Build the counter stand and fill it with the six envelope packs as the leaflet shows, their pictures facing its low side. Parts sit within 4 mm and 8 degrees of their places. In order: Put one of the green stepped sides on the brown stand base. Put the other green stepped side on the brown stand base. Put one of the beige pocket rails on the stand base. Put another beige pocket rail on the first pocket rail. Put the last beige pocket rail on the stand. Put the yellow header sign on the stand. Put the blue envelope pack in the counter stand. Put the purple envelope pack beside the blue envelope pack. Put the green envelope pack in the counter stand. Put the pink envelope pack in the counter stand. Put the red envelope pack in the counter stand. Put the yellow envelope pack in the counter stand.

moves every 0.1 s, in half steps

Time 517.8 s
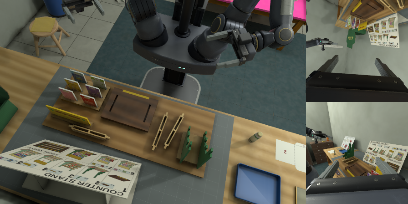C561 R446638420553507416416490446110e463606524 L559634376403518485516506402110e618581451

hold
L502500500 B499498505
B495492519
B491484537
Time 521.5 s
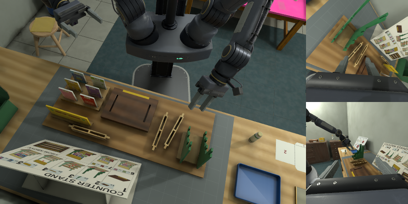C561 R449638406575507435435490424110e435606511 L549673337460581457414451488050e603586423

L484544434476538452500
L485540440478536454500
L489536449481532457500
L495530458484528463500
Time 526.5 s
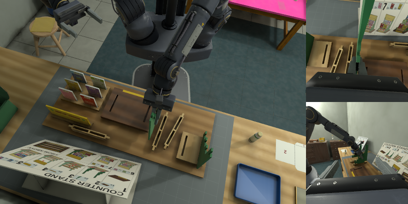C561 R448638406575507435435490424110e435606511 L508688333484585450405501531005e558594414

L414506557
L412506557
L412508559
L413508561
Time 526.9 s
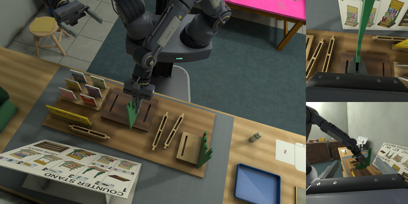C561 R448638406575507435435490424110e435606511 L489691345484585450405501531005e545596422

L412506559
L414504557500500502500
L421504551
L437504540
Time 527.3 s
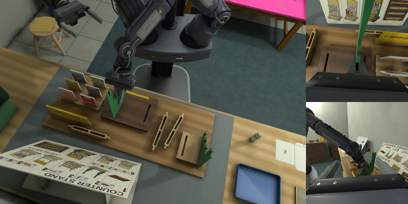C561 R448638406575507435435490424110e435606511 L471692357484585450405500531005e533600429

L453504530
L470504521
L484500512
hold
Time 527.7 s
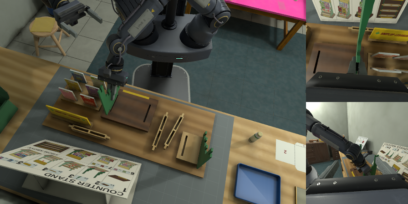C561 R448638406575507435435490424110e435606511 L465693360484585450405500531005e528603431

L502498502
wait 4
L504498499
hold
hold
hold
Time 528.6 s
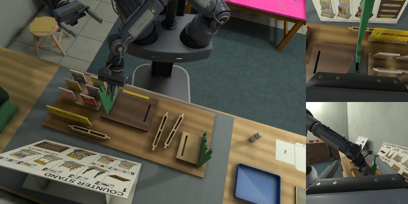C561 R448638406575507435435490424110e435606511 L465693360484585450405500531005e529603431

L500506500
L500512500
L500516500
L502516500
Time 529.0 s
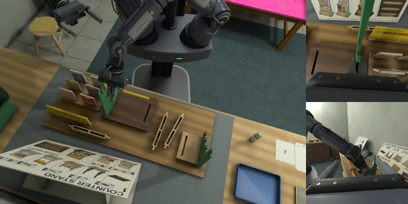C561 R448638406575507435435490424110e435606511 L465696360484585450405500531005e527604431

L502516502
L502518502
L502522500
L502510500
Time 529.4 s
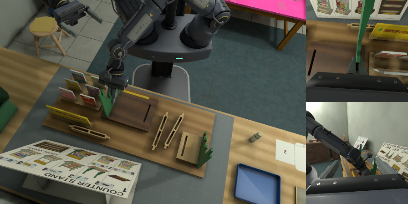C561 R448638406575507435435490424110e435606511 L465699360484585450405500531005e526606431

hold
hold
L502506500500500500513
hold
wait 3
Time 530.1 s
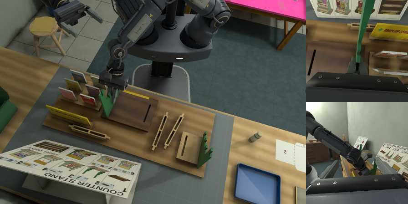C561 R449638406575507435435490424110e435606511 L465699360484585450405500531008e526606430

L502500500
L503492503
L504474511
L508452521
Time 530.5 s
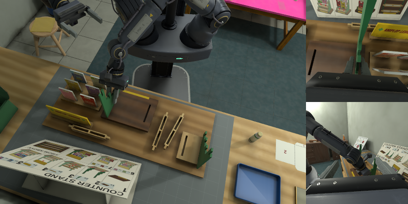C561 R448638406575507435435490424110e435606511 L465698360484585450405500531018e527605431

L512430536
L517418550
L526426546
L538440535500500500505
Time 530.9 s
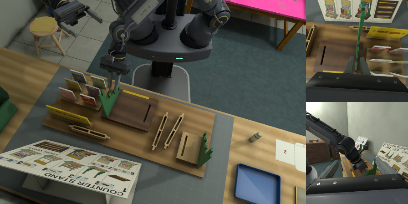C561 R449638406575507435435490424110e435606511 L469682369483585450405500531018e534595439

L556462504
L570478475
L583492448
L586502435
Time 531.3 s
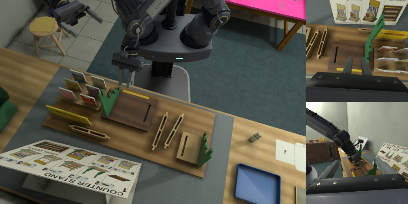C561 R449638406575507435435490424110e435606511 L482677365483585450405500531023e545588438

L589508428
L587510428
L591508430
L592508432
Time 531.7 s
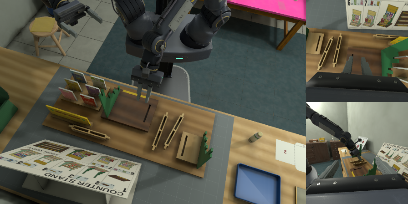C561 R448638406575507435435490424110e435606511 L501679349483585450405500531023e555587428

L592508433
L595508435
L596506441
L598504442498500500500
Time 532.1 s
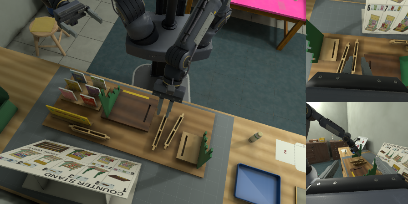C561 R448638406575507435435490424110e435606511 L521681335483585450405500531023e568588419

L601504444
L599504448
L604504451
L603504458
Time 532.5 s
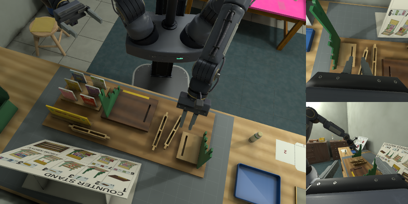C561 R449638406575507435435490424110e435606511 L540682325483585450405500531023e582590412

L594506462
L580512465
L557514472
L535514480
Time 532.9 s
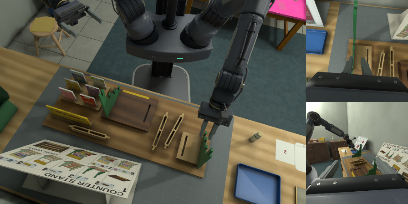C561 R449638406575507435435490424110e435606511 L560685315483585450405500531023e593594408

L516508490
L506502499
hold
hold
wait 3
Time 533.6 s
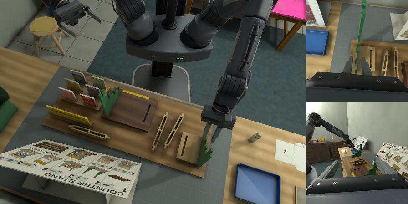C561 R449638406575507435435490424110e435606511 L562686314483585450405500531023e594595407

L500498502
hold
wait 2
L497512495
L495526487
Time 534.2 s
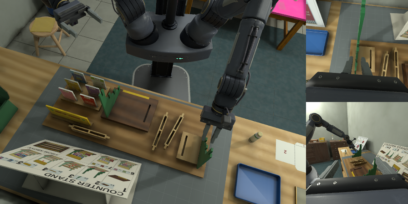C561 R449638406575507435435490424110e435606511 L561688313483585450405500531023e593596406

L493538479
L493542475
L493540477
L494532483
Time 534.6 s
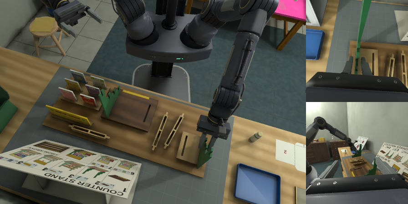C561 R449638406575507435435490424110e435606511 L559697308483585450405500531023e591602399

L498522488
L498512492
L500506498
hold
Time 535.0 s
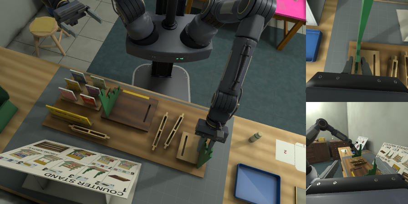C561 R449638406575507435435490424110e435606511 L559700306483585450405500531023e590605397

hold
L502498502500500500476
hold
L502500500
hold
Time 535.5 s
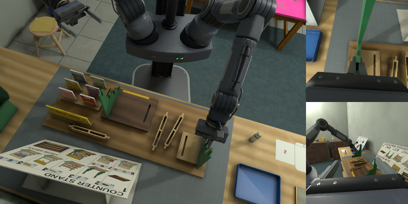C561 R449638406575507435435490424110e435606511 L559700306483585450405500531006e590605397

hold
hold
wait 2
L500480502
L500460502
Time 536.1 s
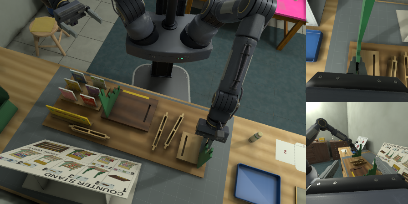C561 R449638406575507435435490424110e435606511 L559697306483585450405500531005e590605397

L493448508
L485450515
L464460532
L441472549
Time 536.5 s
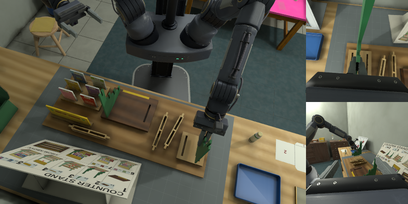C561 R449638406575507435435490424110e435606511 L553688311483585450405500531005e588599402

L421484562
L420492564
L418500564
L418504564
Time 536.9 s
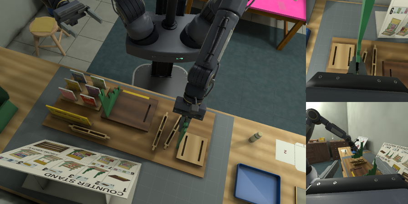C561 R449638406575507435435490424110e435606511 L535687324483585450405500531005e576593410

L416510565
L416510565
L416510565
L418512564
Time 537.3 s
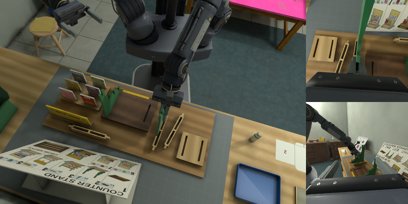C561 R448638406575507435435490424110e435606511 L517690338484585450405500531005e561591418

L428514558
L439512550
L456510536
L470508525
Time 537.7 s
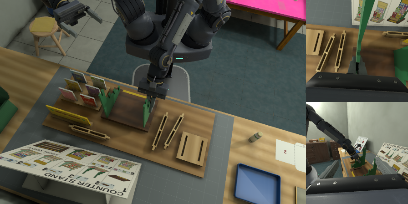C561 R448638406575507435435490424110e435606511 L505692346484585450405500531005e550591425

L486504513
hold
L500498502
hold
hold
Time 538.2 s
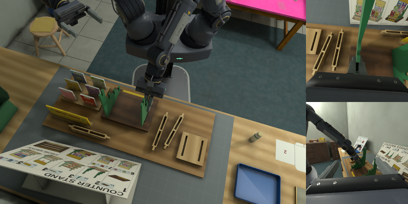C561 R449638406575507435435490424110e435606511 L503693348484585450405500531005e548592426

L502502502
L502508502
L502514502
L502518502
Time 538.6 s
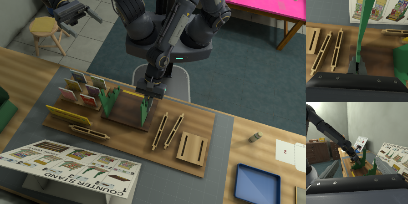C561 R448638406575507435435490424110e435606511 L503695348483585450405500531005e547593425

L502518502
L500516502
L500512502
L502508502
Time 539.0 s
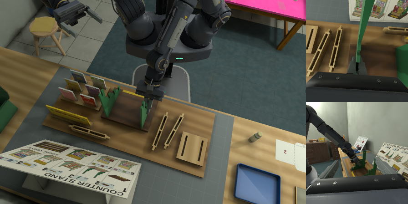C561 R448638406575507435435490424110e435606511 L503698348484585450405500531005e545594424

hold
hold
L502504502500500500513
hold
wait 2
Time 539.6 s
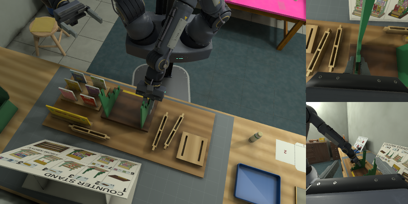C561 R449638406575507435435490424110e435606511 L503699348484585450405500531017e545595424

hold
hold
L503486505
L505468513
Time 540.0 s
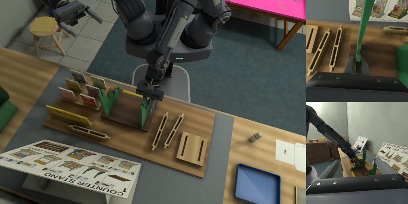C561 R448638406575507435435490424110e435606511 L503698348483585450405500531018e545594425

L507448523
L511432530e540462536
L515430540e546460541
L520448545e541466540
